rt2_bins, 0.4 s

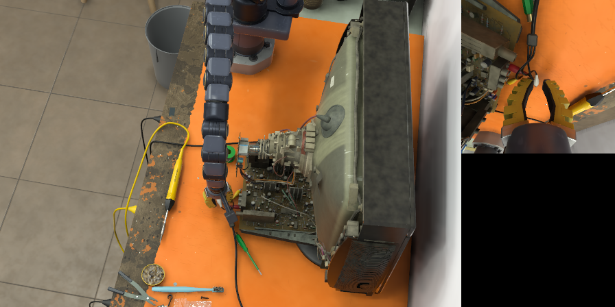R 509 16 40, -10 4 -99, 44 -90 -8, 17. Camera 1390 167 1752, -51 -7 -86, -18 98 2

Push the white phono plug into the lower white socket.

0 127 131 113 127 127 133 212
